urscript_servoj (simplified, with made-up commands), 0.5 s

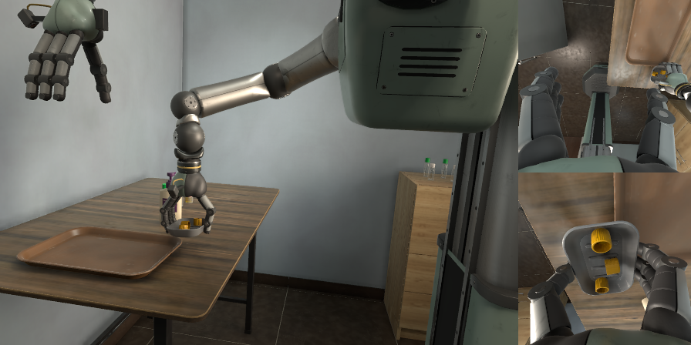R joints 68 53 -90 98 -76 -17 133, 479 -316 74, 0 -4 -100, 100 -1 0, 79, tips 0 -49 145, 23 46 147, 0 47 147, -23 49 147. L joints 128 1 -122 81 -66 42 -101, 560 -8 397, 0 0 -100, 0 -100 0, 126, tips 0 76 145, 23 -74 147, 0 -74 147, -23 -74 147. Torso joints 790. Camera 150 547 384, 17 -97 -17, -98 -18 5
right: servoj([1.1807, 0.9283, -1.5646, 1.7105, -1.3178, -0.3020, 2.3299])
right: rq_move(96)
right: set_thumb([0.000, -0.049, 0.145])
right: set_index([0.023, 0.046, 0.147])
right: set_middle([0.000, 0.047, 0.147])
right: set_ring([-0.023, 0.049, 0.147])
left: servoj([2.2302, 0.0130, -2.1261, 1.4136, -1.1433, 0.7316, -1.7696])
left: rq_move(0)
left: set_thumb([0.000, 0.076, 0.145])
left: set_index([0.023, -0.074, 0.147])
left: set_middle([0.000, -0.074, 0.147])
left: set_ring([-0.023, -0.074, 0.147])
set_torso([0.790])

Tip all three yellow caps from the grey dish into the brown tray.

right: servoj([1.2439, 0.7361, -1.5936, 1.4906, -1.1862, -0.2260, 2.2827])
right: rq_move(127)
right: set_thumb([0.000, -0.039, 0.145])
right: set_index([0.023, 0.038, 0.147])
right: set_middle([0.000, 0.038, 0.147])
right: set_ring([-0.023, 0.043, 0.147])
left: servoj([2.2313, 0.0134, -2.1239, 1.4161, -1.1438, 0.7308, -1.7671])
